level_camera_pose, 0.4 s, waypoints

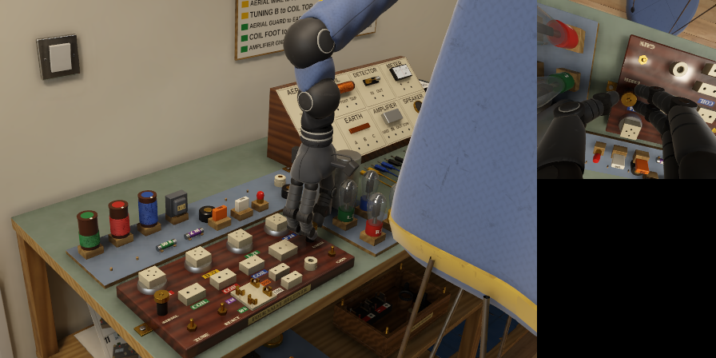R 111 607 1033, 3 100 1, -57 2 -82, 23, tips 0 -24 176, 15 22 178, -15 22 178. Base. Camera 670, 2 44 90, 100 -4 0
R528652508503600501443502418023t500500500i500500500m500500500 B500500500

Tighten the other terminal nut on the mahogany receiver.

R527652508503600501511500401023i500501500
